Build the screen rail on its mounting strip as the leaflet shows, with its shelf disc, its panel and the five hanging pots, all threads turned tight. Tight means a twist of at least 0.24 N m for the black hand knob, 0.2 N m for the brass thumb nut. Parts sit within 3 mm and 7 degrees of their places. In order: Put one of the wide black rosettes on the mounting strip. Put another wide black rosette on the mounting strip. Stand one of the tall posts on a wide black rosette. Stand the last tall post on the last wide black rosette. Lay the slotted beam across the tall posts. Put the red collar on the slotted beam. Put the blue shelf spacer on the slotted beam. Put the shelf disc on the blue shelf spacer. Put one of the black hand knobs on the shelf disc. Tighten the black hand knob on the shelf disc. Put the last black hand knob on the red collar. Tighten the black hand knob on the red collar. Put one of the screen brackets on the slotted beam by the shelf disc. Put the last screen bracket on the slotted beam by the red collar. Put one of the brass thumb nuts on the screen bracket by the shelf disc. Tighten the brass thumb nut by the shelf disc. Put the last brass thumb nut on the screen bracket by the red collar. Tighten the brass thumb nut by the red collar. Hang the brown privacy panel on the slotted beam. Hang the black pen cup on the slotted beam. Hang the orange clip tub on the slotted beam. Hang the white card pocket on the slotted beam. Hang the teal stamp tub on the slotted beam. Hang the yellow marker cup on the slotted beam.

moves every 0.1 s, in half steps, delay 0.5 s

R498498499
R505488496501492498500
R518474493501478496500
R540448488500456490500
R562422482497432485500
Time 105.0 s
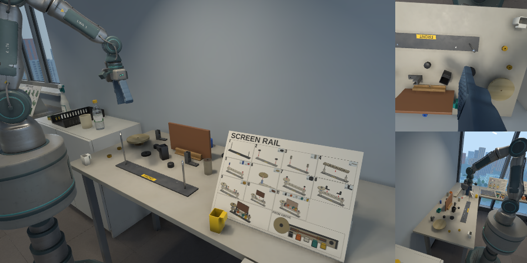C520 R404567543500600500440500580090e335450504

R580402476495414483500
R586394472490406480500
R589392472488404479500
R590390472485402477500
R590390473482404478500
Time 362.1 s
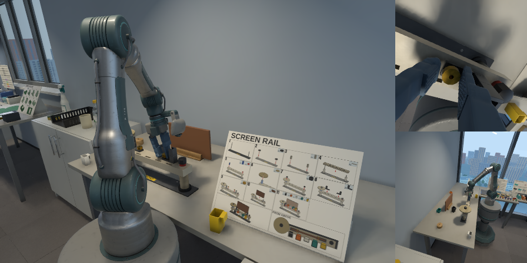C520 R458618497517598491588480457032e438497428

R484498497500622500500
R484498500500622500500
R486498503500620500500
R487498506498620501500
R489498509498622501500
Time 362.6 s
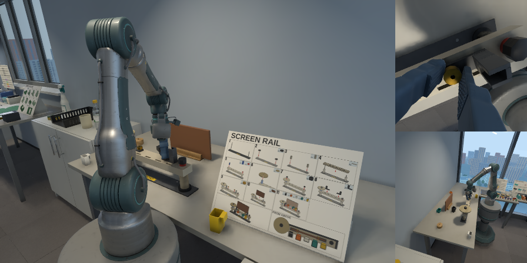C520 R455618496502598481513481403025e439498432

R492498509500606500510
R496498498500526500507
R498498485499436502500
R503496482499388502500
R511498483500378500500
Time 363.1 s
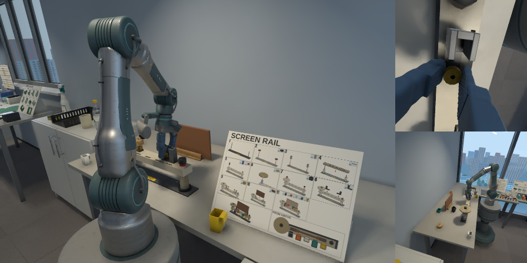C520 R451618497484598489420481443025e441498430

R516498487500378500500
R518498491500378500500
R518496496500380500500
R518498498500380500500
R516498502500380500500
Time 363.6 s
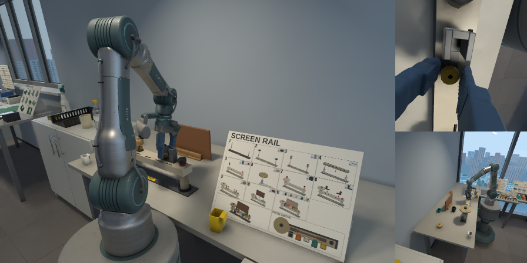C520 R451618496487598486434481428032e441498430

R515498505500380498500
R513496510501380498500
R506496512500396500482
R498498504500476500500
R493498492502562499500
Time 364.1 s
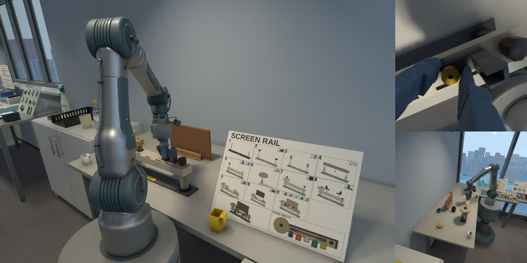C520 R456618495506598481533481408032e439498431

R490498487502612499500
R487498488500622500500
R484498491500622500500
R485498493500622500500
R484498497500622500500
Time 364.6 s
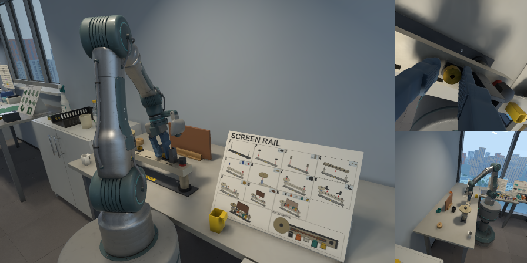C520 R457618497516598489582480446027e438497428

R484498500498622500500
R486498503498620500500
R487498506500620500500
R489498509500620500500
R492498509499614502500
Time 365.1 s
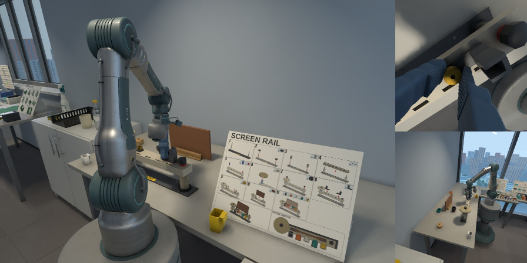C520 R454618496498598481491481402025e440498432

R495498506499574502500
hold
hold
hold
R498498490500452500510
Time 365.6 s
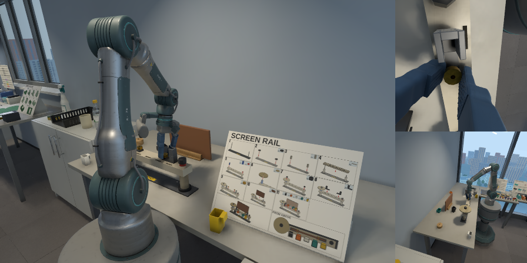C520 R451618498483598493410481461025e441498429

R499498482500404500508
R504498478499378502500
R509498482499376502500
R516498487499378502500
R518498491500380500500
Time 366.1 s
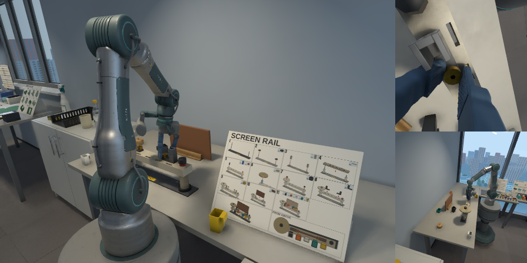C520 R451618499481598497404481480025e441497427

R519496493500380500500
R518496498500378500500
R518498504500378500500
R515498507500380498500
R512498512501380498500
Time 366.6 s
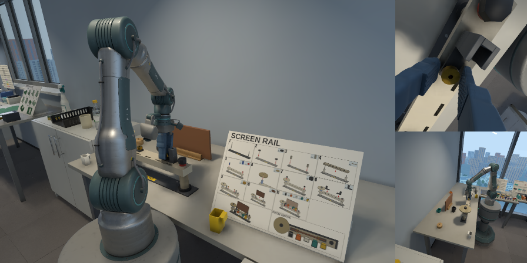C520 R453618495493598482470480407033e441498431

R506496512500396500481
R500498503500476500500
R493498492502564499500
R488498488502612499500
R487498488500620500500
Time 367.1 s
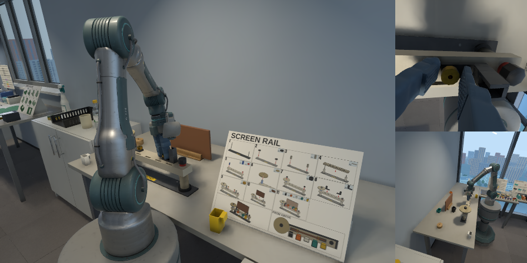C520 R457618496513598486569480430033e438498430

R486498489500622500500
R484498493500622500500
R484498497500622500500
R484498500500620500500
R484498504500620500500
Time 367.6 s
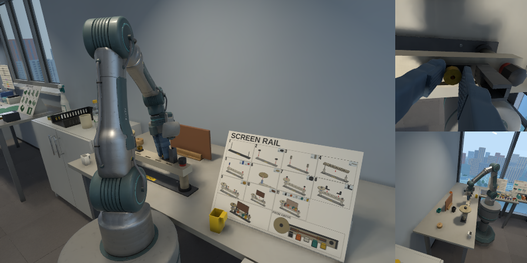C520 R456618496510598483552480417025e438498430

R487498506498620501500
R489498509498622501500
R492498509500606500510
R495498497500526500508
R498498487499436502500
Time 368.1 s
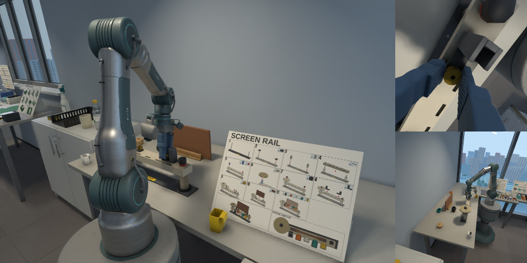C520 R453618496490598484451481415025e441498432

R505500485499386502500
R512498486500378500500
R514496486500378500500
R517496489500378500500
R519498493499380498500
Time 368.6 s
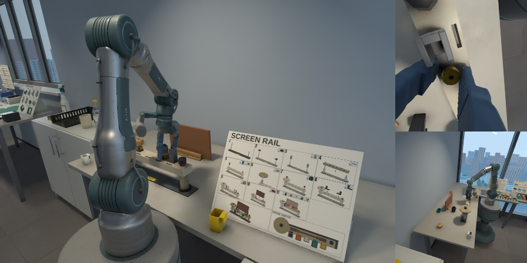C520 R451618497483598493409481462035e441497428

R520498497500380498500
R518498502500380500500
R517498507500380500500
R512496512500380500500
R506496512500394500481
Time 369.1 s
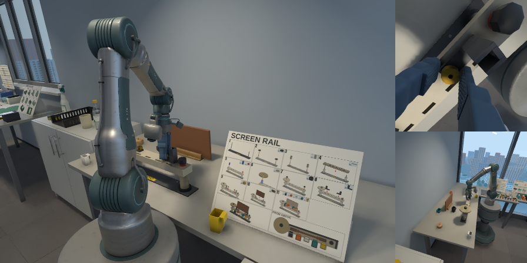C520 R454618495498598481491481402033e440498432

R499498501501474499500
R491498493502564499500
R488498488500612500500
R488498489500622500500
R486498492501624498500
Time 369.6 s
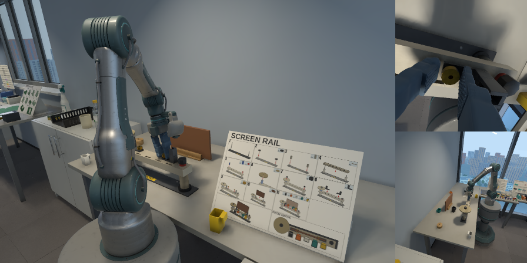C520 R458618497517598489586480453033e438497428

R485498493501624498500
R486498497500624500500
R486498500498622500500
R486498503498622500500
R487498506498624501500
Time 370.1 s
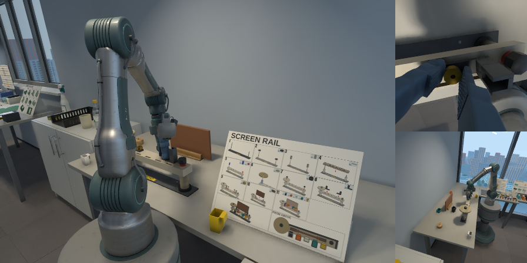C520 R455618496504598481524481405025e439498432

R490498507498624501500
R494498508499608502510
R495498497499526502507
R498498485499438502500
R503498478497390501500
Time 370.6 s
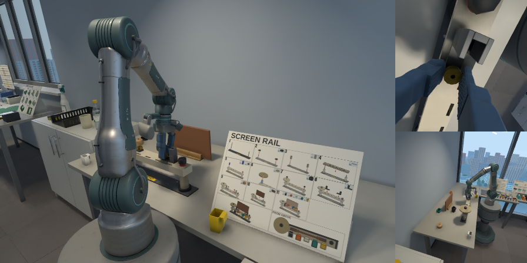C520 R452618497487598486435481427025e441498431

R508498480497378501500
R512498482499376502500
R515498483498378501500
R519498493498380501500
R518498500500380500500
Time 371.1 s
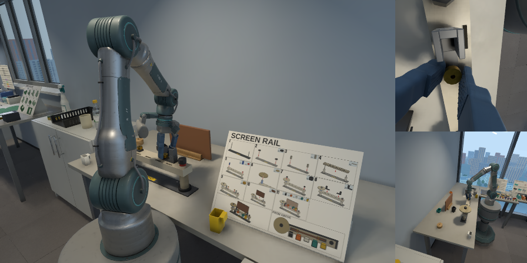C520 R451618497484598490419481444025e441498429

R518498504500378500500
R515496505500378500500
R511496509501380498500
R506498512501396498482
R500498503500476500500
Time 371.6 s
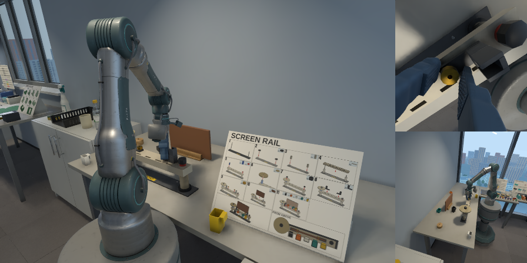C520 R455618495502598481512480403032e440498432

R494498494500564500500
R489498490500612500500
R488498489502622499500
R486498492501624498500
R485498493500624500500
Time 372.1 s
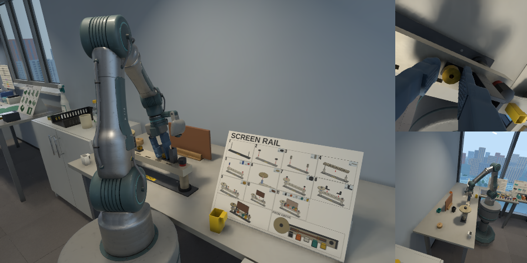C520 R458618497517598490586480452030e438497428

R484498497500624500500
R484498500498624500500
R486498503498624500500
R487498506498622501500
R489498509498622501500
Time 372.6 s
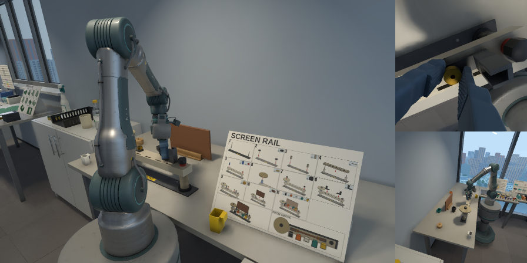C520 R455618496502598481513481403025e439498432

R492498509499614502500
R495498504499574502500
R498498499499530502500
hold
hold
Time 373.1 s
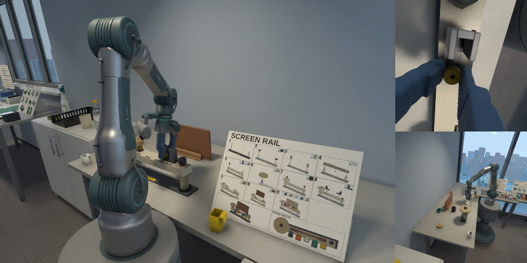C520 R451618498483598491415481452025e441498429

R498498488500452500510
R499498482500404500507
R504498478498380501500
R509498482499378502500
R516498487499378502500
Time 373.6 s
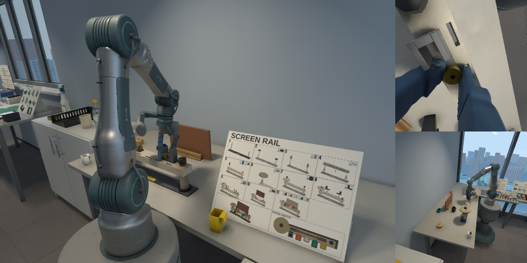C520 R451618499481598497403481482025e441497427

R518496491500380500500
R518498496500380500500
R518498498500380500500
R518498502500380500500
R517496506500380500500
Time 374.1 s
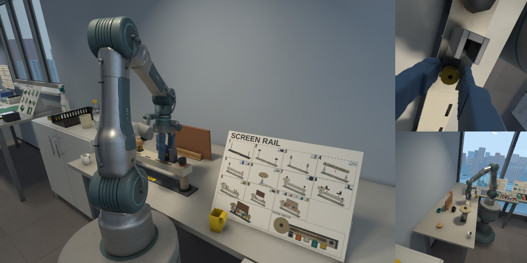C520 R452618495490598484451481415032e441498431

R512496512501378498500
R506498512501394498482
R497498503500476500500
R491498493500564500500
R489498490502612499500
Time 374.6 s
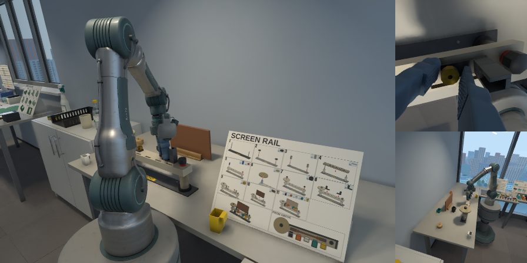C520 R457618496511598484561480423032e439498430

R488498489502622499500
R486498492500624500500
R485498493500624500500
R484498497500622500500
R484498500500622500500
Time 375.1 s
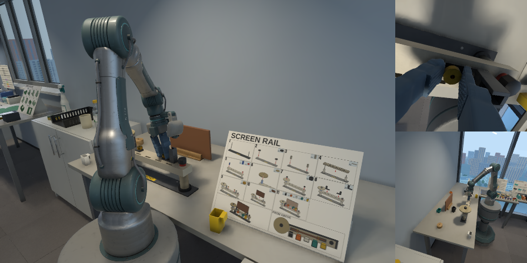C520 R457618497514598485569480431026e438498429

R486498503498624500500
R487498506498624501500
R489498509500622500500
R494498508499606502510
R495498497499526502507
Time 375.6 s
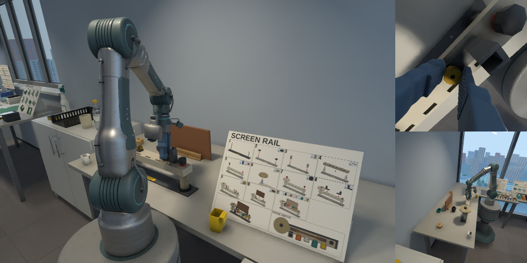C520 R453618496492598483461481410025e441498432

R498498485499438502500
R505498483500388500500
R512500486499378502500
R515498489500378500500
R517498489500380500500
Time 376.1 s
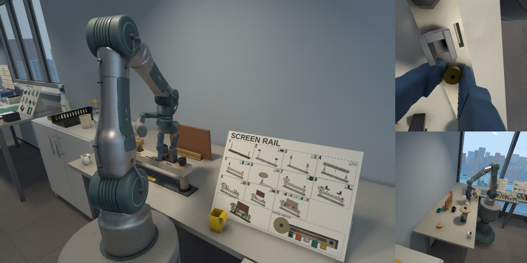C520 R451618498482598494407481468028e441498428

R518498491500380500500
R518498498500380500500
R516498504500380500500
R515496507500380498500
R513496510501380498500
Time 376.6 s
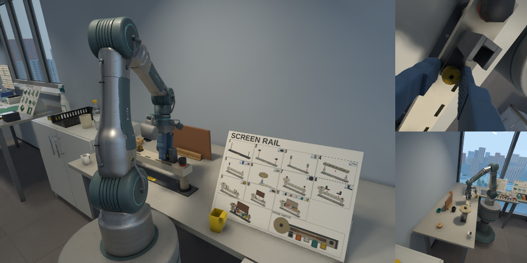C520 R453618495494598482471481406032e441498432

R507498510500394500482
R500498503500474500500
R491498493502564499500
R488498488502614499500
R488498489500624500500
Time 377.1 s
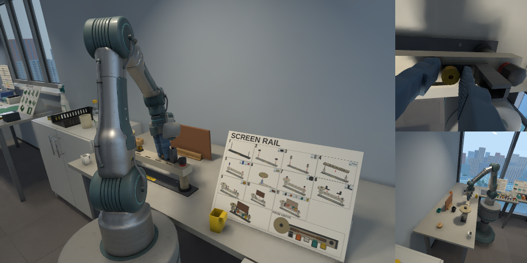C520 R457618496513598486569480430032e438498430

R486498492500622500500
R485498493500622500500
R484498497500624500500
R484498500498624500500
R486498503498622500500
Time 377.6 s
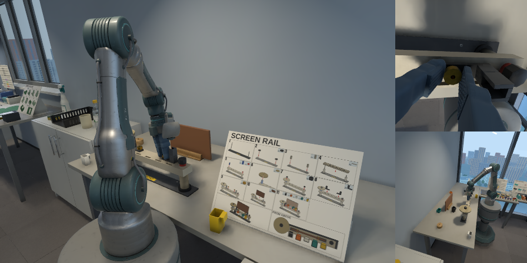C520 R456618496510598484553481417025e438498430

R487498506498622501500
R489498509500622500500
R494498508499606502510
R495498497499526502508
R498498485499438502500
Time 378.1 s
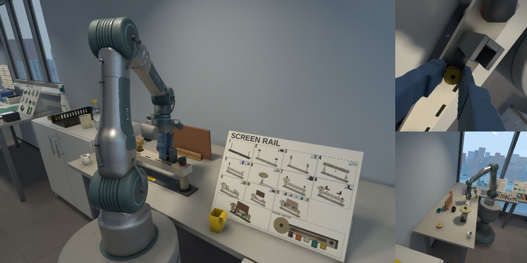C520 R452618496490598484451481415025e441498432

R505500483500388500500
R512500486499378502500
R514498486500378500500
R517496489500378500500
R517498494500378500500
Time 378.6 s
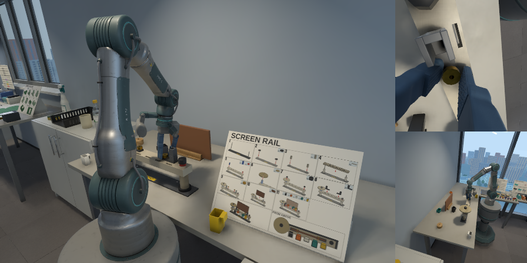C520 R451618497483598491414481453033e441498429

R518498500500380500500
R518498502500380500500
R517496506500380498500
R511496509501380498500
R506498512500396500481
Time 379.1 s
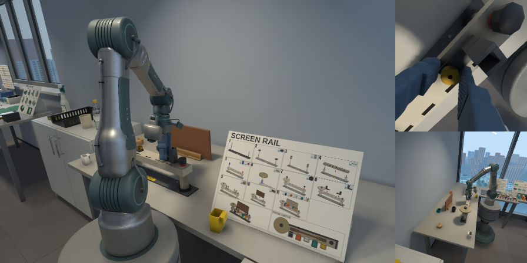C520 R454618495498598481491481402033e440498432

R498498504500476500500
R491498494502562499500
R488498488502612499500
R487498488500622500500
R484498491499622502500
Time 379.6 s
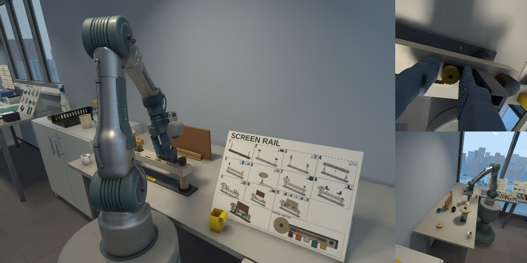C520 R458618497516598489582480446033e438498429

R484498493500620500500
R484498497500620500500
R484498500498620500500
R484498504498620500500
R487498506498620501500
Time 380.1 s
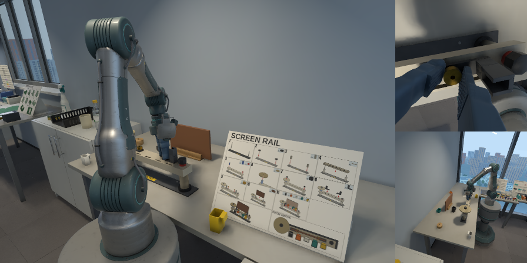C520 R456618496506598482533481408025e439498431

R489498509500622500500
R492498509500614500500
R495498506499572502500
R498498501499528502500
R498498498
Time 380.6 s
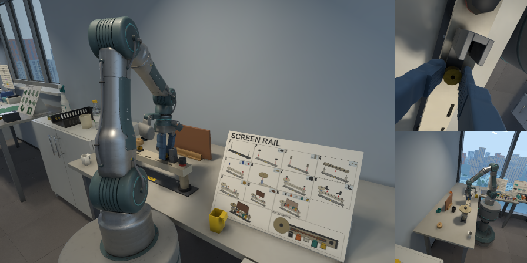C520 R452618497487598486434481427025e441498431

hold
R499498496500492502510
R498498490500452502508
R499498482500408500500
R503498480498382499500
